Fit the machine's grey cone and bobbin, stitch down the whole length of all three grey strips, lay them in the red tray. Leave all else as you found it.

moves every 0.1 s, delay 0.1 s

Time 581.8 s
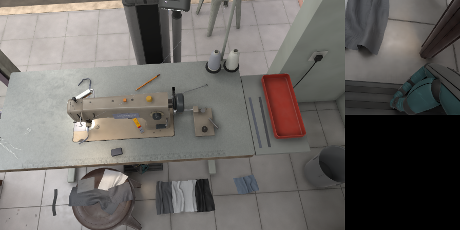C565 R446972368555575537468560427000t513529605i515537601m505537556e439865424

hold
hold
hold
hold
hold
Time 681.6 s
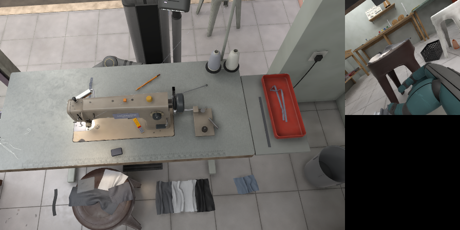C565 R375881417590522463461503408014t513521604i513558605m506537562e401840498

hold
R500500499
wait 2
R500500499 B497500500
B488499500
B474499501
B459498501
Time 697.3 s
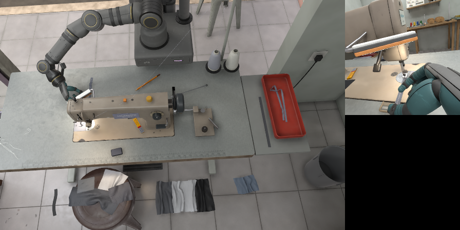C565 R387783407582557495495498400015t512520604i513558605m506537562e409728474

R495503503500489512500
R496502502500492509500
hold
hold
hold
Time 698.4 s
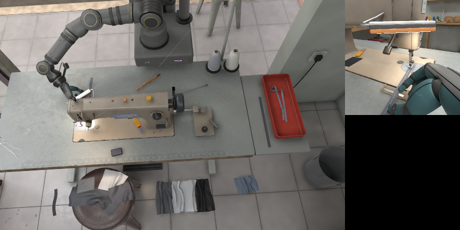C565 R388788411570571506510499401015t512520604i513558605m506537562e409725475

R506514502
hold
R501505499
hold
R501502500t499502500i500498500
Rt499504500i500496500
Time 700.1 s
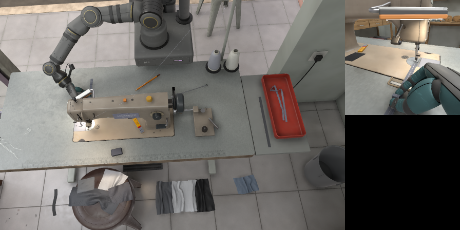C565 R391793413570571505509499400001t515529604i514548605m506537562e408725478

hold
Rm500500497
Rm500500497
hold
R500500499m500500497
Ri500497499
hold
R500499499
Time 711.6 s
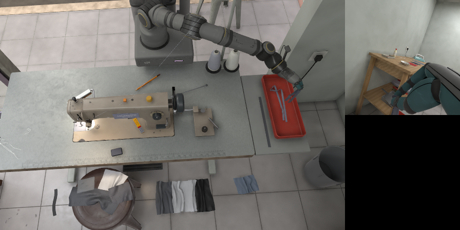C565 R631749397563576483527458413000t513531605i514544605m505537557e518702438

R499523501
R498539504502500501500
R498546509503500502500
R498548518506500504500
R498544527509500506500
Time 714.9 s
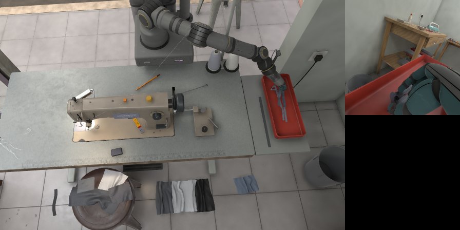C565 R629786420548587505533488406015t513520605i513558605m505537562e525715440

R486472499
R488478499
R492487499
R496494499
hold
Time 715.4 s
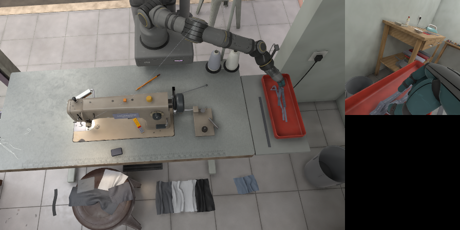C565 R623776420548587505533488406015t513520605i513558605m505537562e519705438

hold
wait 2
R492499495501503497500
R484500489503506495500
R474500481505510491500
R467501476507512489500
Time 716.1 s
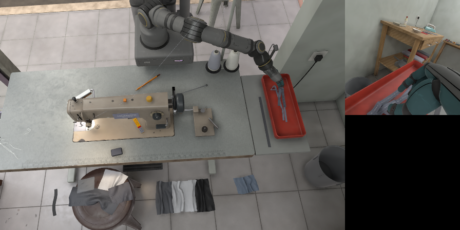C565 R621776418551586505528488405015t513520605i513558605m505537562e516703435

R462501473508514487500e469495478
R459502472509514486500
R459508474508513487500
R462515479507511489500
R471521486504507493500
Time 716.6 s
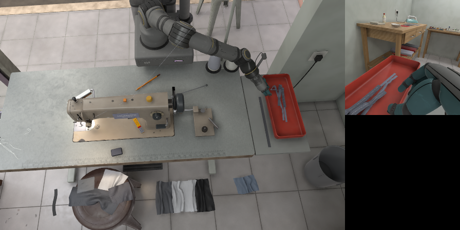C565 R607777408566575503510495401015t513520605i513558605m505537562e505702428

R480521493
R489515498
hold
hold
hold
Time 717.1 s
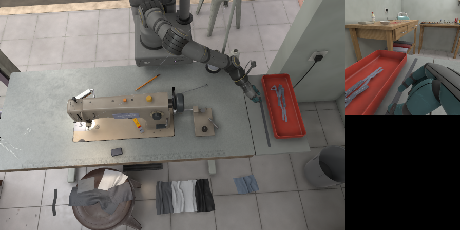C565 R599784404571571501503498400015t513520605i513558605m505537562e500706424

R504507494
R509514489
R511519486
R509518488500501500500
R506515493
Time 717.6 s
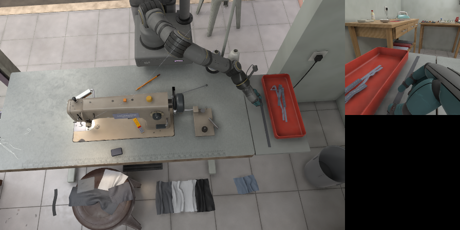C565 R602790401571571501503499400015t513520605i513558605m505537562e504711424

R502513496
R500508499
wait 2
Rt498503500i499498500
R500501500t498505500i499496500
Ri500496500
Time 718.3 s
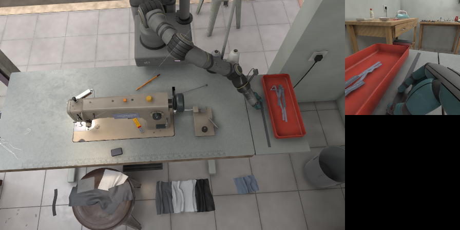C565 R603793400571571501502499400015t514520605i513558605m505537562e505714424

Rt498506500i500495500
Rt498506500i500494500
Ri500495500
Rt498506500i500494500
Rt499504499i501495499
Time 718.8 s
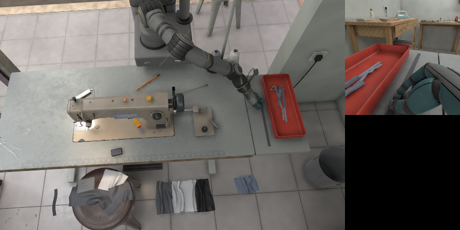C565 R603793400571571500502498400006t514526605i513553606m505537562e505714424

Rt499508498i501492498m500500498
Rt499508497i501492497m500500497
hold
Rm500500497
hold
Rm500500497
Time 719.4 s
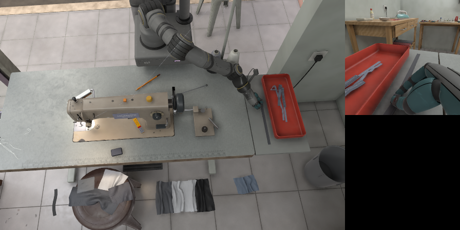C565 R603793400571571500502498400000t515532604i514546604m505537559e505714424

hold
Rm500500497
R499499500
hold
R499498500
Rt498503499i500497499
R499497500t498502500i500498500m500500501
hold
R499497500
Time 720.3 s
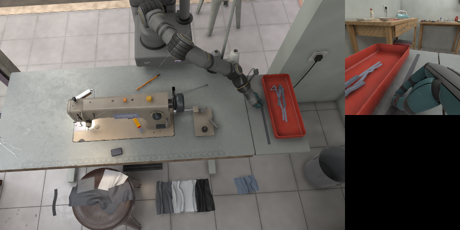C565 R603793400571571501502498400000t513532604i514547605m506537555e505714424

R499494499m500500501
R499489499t500503499
R499482498
R500475496
R501466493499500500500e492480502
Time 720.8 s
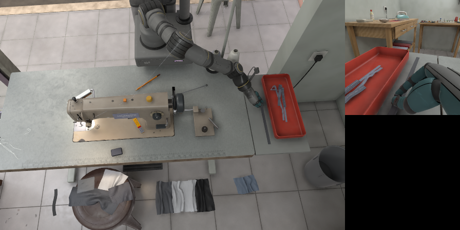C565 R603789400571571501502498400000t513533604i514547605m506537557e504711424

R501458491498500500500
R501460492497500500500
R500467493
R500481496
R500490498
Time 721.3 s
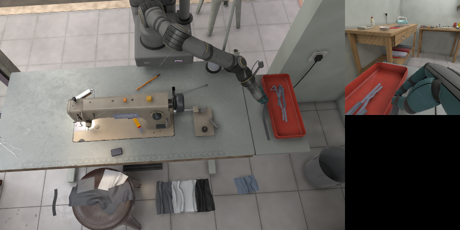C565 R603773396570571499502496400000t513533604i514547605m506537557e501701426

hold
hold
hold
R490494492500497498500
R481487484501493496500
R467477473502489494500
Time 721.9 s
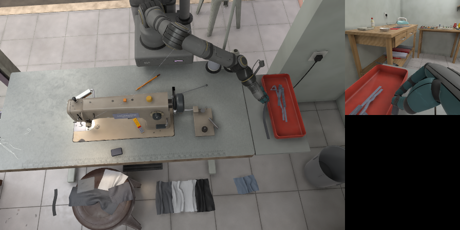C565 R603772396571571499503496400000t513533604i514547605m506537557e501701426

R459471467503486493500
R453467462503485492500
R451466460504484492500
R451465460504486491500
R451463460503488491500t500503499i501496499
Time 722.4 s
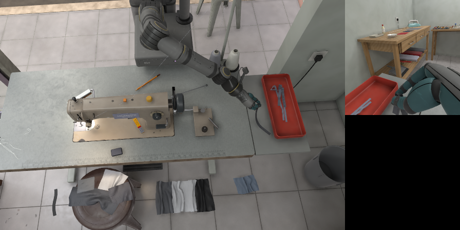C565 R585759381576562518524498403000t513533604i514547605m506537557e474696422

R452461461503492490500t500504499
R453460462503495490500i501495499m500500499
R455459463503499490500i500496499
R456458464503502490500
R455458465503504491500t500503499i500497499
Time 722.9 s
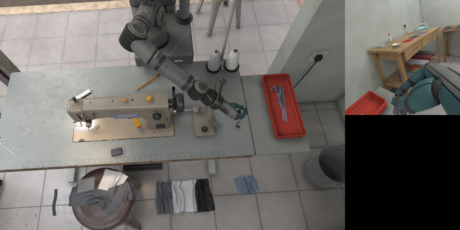C565 R565742365582550527532498405000t513533604i514546605m506537556e457697424

R452461466503506492500m500500501
R447467468502507493500
R443473470502507494500
R438481472501506496500
R436488474501505499500
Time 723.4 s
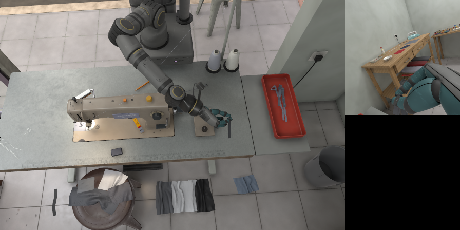C565 R546728352589541521524499403000t513533604i514546605m506537557e450696428

R434495476500505501500
R433498477499505503500
R432501480498506505500
R432502481497506507500
R432503483496506510500
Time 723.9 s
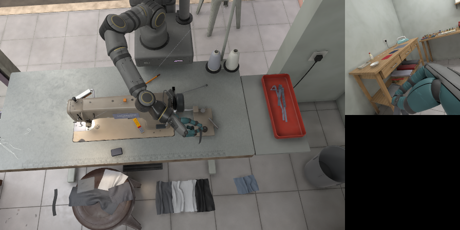C565 R515725341589543513515498401000t513533604i514546605m506537557e440695433

R432503484494506513500
R432505486493506516500
R432506487492507518500
R433506488491507519500
R433506488491507520500
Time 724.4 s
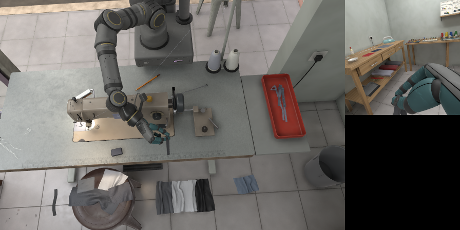C565 R489727335581559502508492401000t513533604i514546605m506537557e437694436

R433507489491507520500
R433507489491507520500
R435507489491507520500
R439507489492507519500
R450505491493505515500
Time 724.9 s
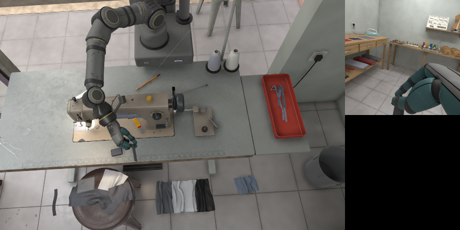C565 R459731329560579485502480402000t513533604i514546605m506537557e435693439

R463504494495504511500
R479502496t500504499
R491501498
Rt500503499
hold
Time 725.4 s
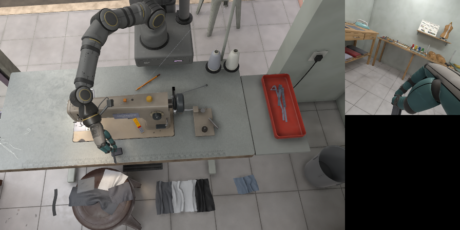C565 R444733326546586477500474403000t513533604i514546605m506537557e434695439

hold
hold
hold
hold
R501500501
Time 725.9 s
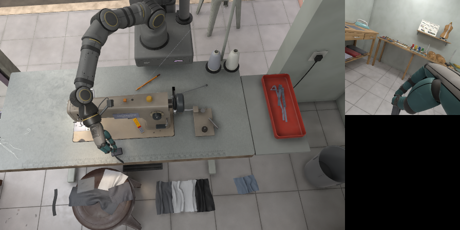C565 R444733326546586477500474403000t513533604i514546605m506537557e434695439

hold
hold
hold
hold
hold
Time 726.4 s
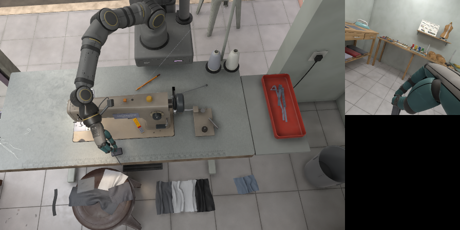C565 R444733327546586477500474403000t513533604i514546605m506537557e434695439

hold
B500495500
B500483500
B500467500
R496500499500500500500 B499453500
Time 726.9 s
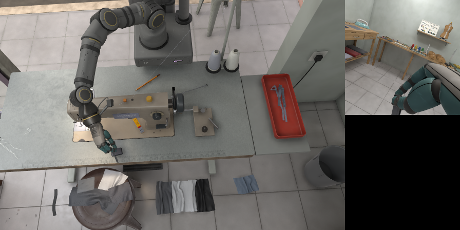C565 R443733327546586477500474403000t513533604i514546605m506537557e431695439

B499443500
R499500500 B499437500
B500436500
B500440500
B500449500
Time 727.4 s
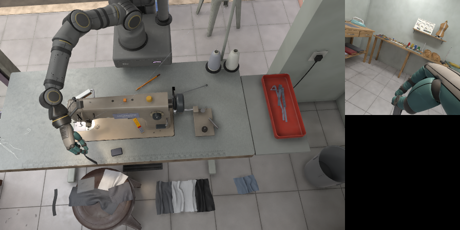C565 R414733325546586477500474403000t513533604i514546605m506537557e404695438

B499461500
B500476500
hold
hold
hold
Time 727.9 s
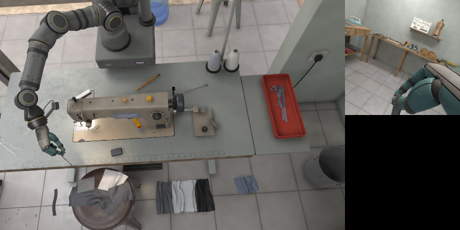C565 R396733325546586477500474403000t513533604i514546605m506537557e386695437

hold
hold
hold
hold
hold
